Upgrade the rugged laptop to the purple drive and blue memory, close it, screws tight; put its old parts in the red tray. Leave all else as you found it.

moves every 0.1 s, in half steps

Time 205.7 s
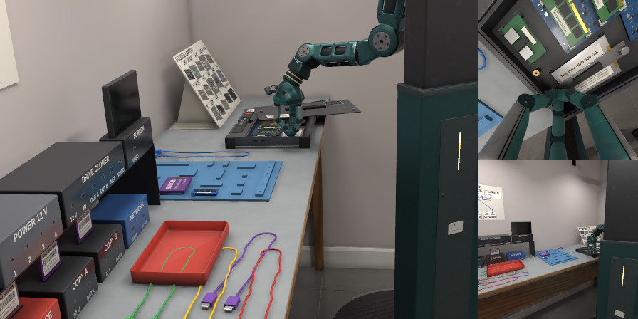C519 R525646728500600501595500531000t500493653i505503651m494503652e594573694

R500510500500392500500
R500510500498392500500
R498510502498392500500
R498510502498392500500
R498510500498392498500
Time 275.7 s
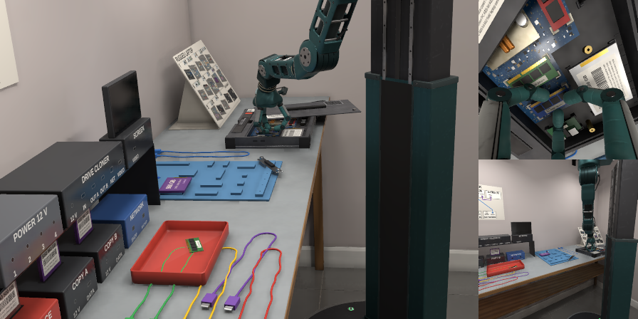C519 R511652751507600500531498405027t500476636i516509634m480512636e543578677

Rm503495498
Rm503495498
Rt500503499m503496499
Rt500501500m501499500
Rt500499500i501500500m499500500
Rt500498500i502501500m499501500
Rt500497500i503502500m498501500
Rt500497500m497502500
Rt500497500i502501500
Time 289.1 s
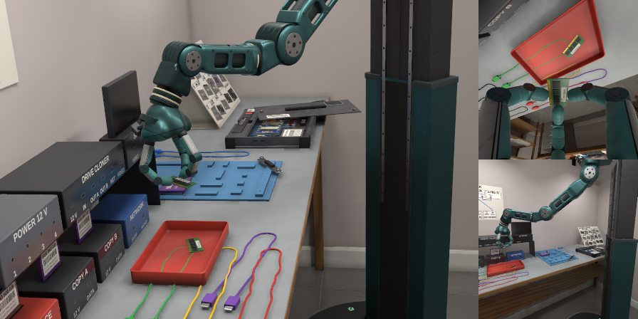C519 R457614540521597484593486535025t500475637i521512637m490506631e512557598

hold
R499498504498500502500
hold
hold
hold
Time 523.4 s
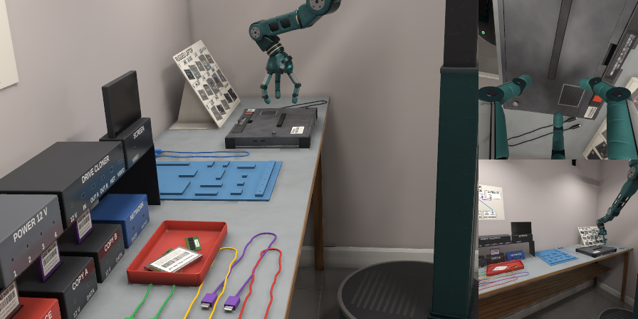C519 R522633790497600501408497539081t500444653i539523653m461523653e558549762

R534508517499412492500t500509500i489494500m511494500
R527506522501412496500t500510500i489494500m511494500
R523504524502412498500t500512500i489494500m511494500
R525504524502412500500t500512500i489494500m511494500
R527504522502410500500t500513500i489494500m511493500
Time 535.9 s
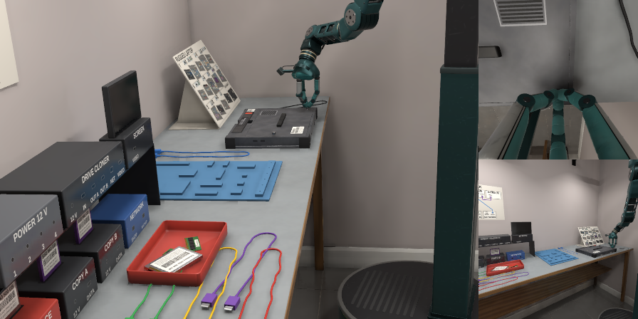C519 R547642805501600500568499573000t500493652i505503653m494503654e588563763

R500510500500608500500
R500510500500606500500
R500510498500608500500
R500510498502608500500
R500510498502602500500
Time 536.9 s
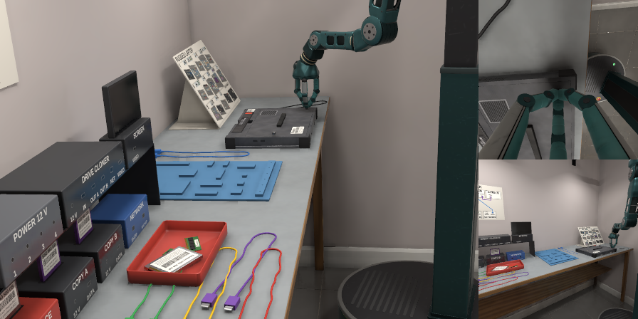C519 R547642805500600500571500430000t500493652i505503653m494503654e598572740

hold
R500502500
R500496498500496500500
R502496498500466500500
R502498500500432500500i478487484m523487483
R500498502500412500500
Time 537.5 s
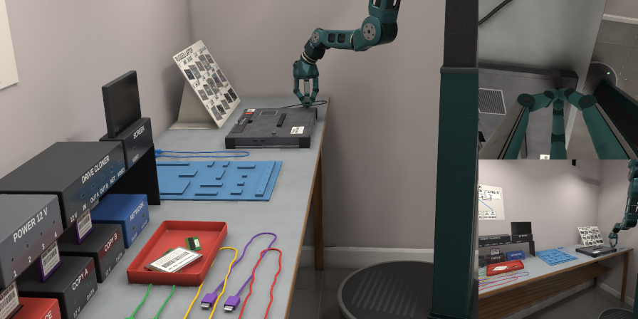C519 R547642804501600500587499450000t500493652i505503653m494503654e598572741

R500498502500402500500
R500500502500396500500
R498500502498394500500
R498500502498394500500
R500498502498394500500
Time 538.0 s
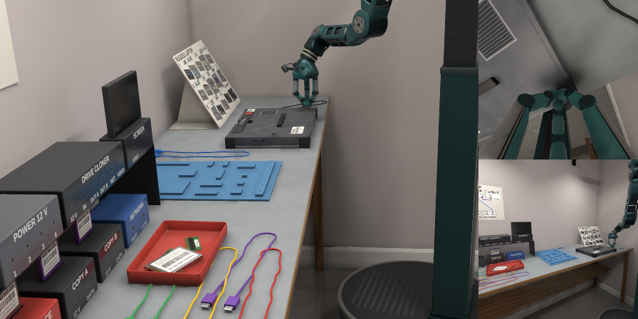C519 R546642804501600500590499543000t500493652i505503653m494503654e592568755

R502498502498394500500
R500500502498394500500
R500500500498394498500
R500498500500394498500
R500498500500394500500
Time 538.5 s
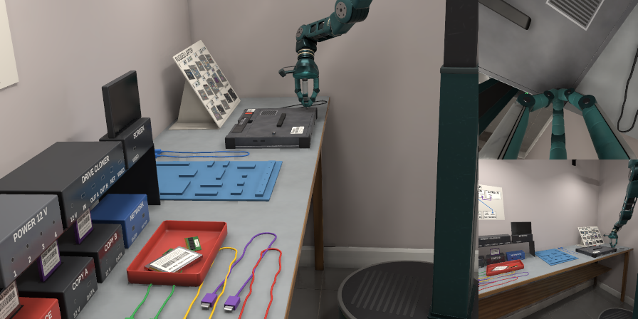C519 R547642805500600500511500599000t500493652i505503653m494503654e580557771

R500500500498394500500
R498500500500394498500
R498498500500394498500
R500498498500394498500
R498498498500394500500
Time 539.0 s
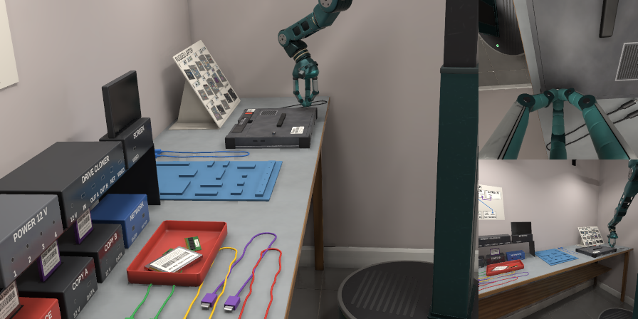C519 R546642805500600500429500570000t500493652i505503653m494503654e569550773

R500500498500394500500
R500500500500396500500
R500502498502396500500
R500502498502394500500
R500502498500394500500
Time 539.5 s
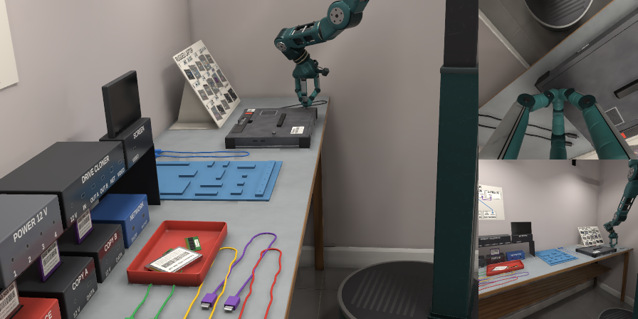C519 R547642804500600499405500468000t500493652i505503653m494503654e575562757

R500500500500394500500
R500500498502394500500
R500500498502394500500
R500502498500394502500
R500502500500394502500
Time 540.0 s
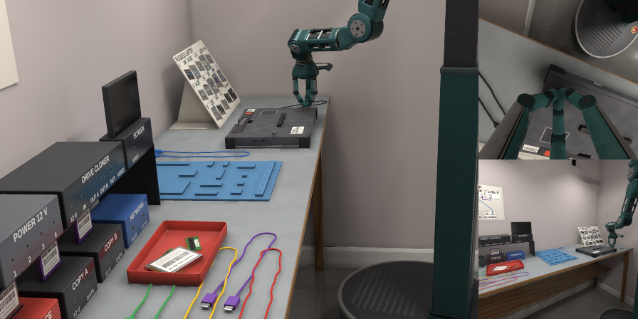C519 R546642804501600499477500403000t500493652i505503653m494503654e589570744

R500500500500400502500
R502500500500408502500
R500500500500420502500
R500500500500452502500
R500500502
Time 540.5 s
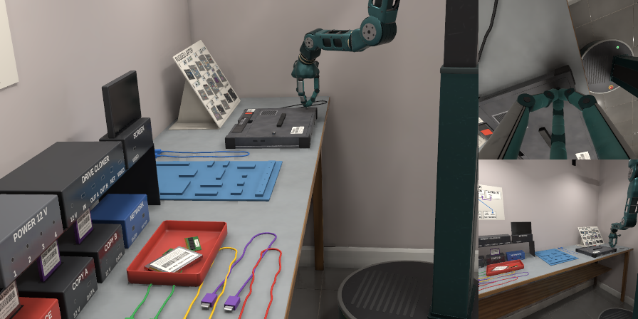C519 R546641804501600500551499414000t500493652i505503653m494503654e597572740

R500502500500498500500
hold
hold
R502508500
R502514500500506500500
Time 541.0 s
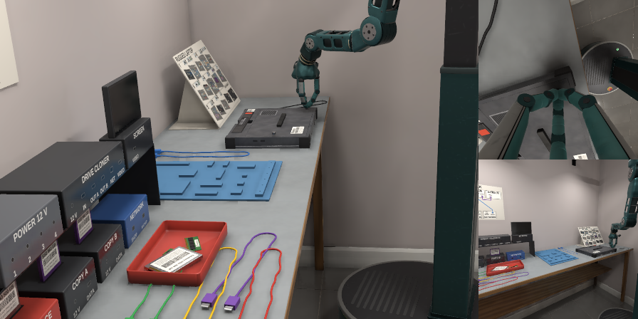C519 R547642804501600500551500414000t500493652i505503653m494503654e597572740

R500510498500534500500
R500510498500564500500i477487483m524486482
R500510498498584500500
R500510498498598500500
R498510498500604500500
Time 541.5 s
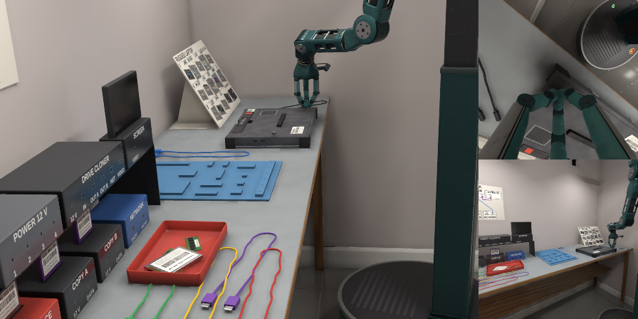C519 R547642804500600500484499401000t500493652i505503653m494503654e592571742

R498510498500608498500i477487484
R498510498500608498500
R498510500500608498500
R498510500498608498500
R498510500498608500500
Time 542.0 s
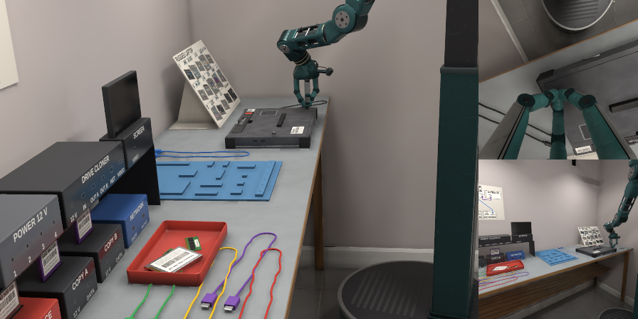C519 R547642804500600500408500461000t500493652i505503653m494503654e577563754

R498510500498608500500
R498510500498608500500
R500510500500606500500
R500510500500606500500
R500508500500608500500
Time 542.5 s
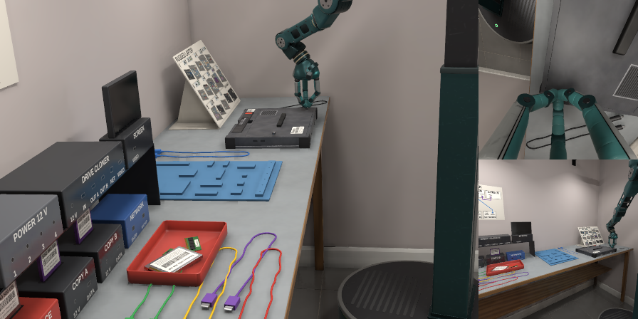C519 R547643804500600501418499557000t500493652i505503652m494503654e568550771

R500508500500608502500
R500508500500608502500
R500508500498608500500
R500510500498608500500
R500510500498608500500
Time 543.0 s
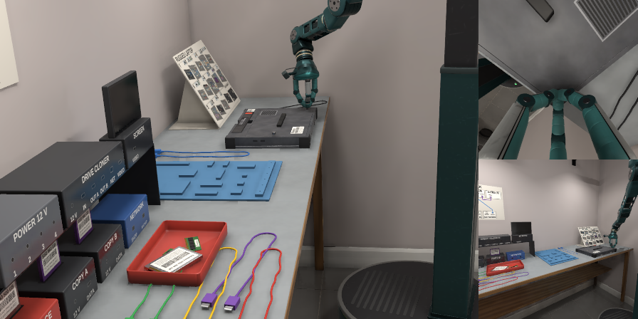C519 R547643805501600500504499600000t500493652i505503652m494503654e576552774

R500510500500608502500
R500510500500606502500
R500510500500606500500
R500510500500608500500
R500510498500608500500
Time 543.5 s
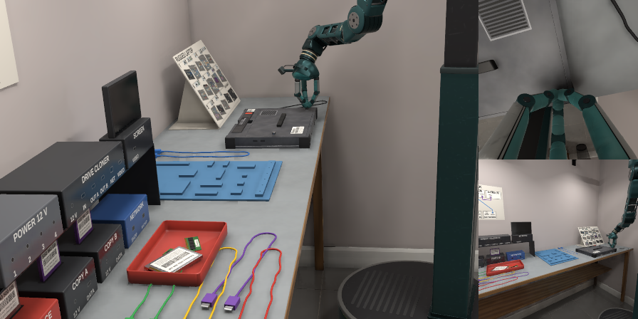C519 R547643805501600500587499550000t500493652i505503653m494503654e590566760

R500510498500608500500
R500510498500608500500
R500510498502606500500
R500510498502602500500
R500510498500594500500
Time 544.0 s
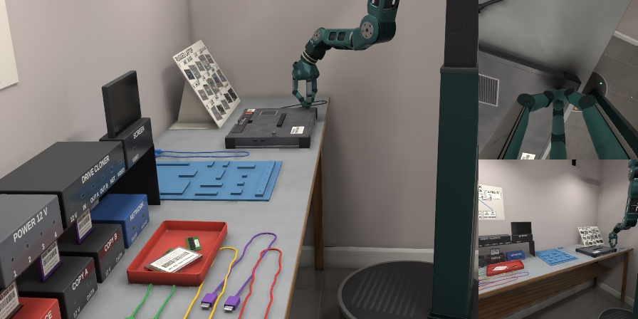C519 R547643804501600500590499456000t500493652i505503653m494503654e597572744

R500510498500584500500
R500510498500554500500
R500510498500520500500
hold
hold
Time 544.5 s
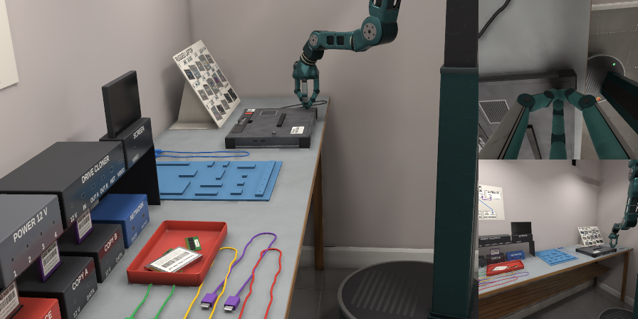C519 R547643805500600500571500430000t500493652i505503653m494503654e598572740

R500502498
R500496498500496500500
R500496500500466500500i478487484m523487483
R502496500500432500500
R502498500500412500500
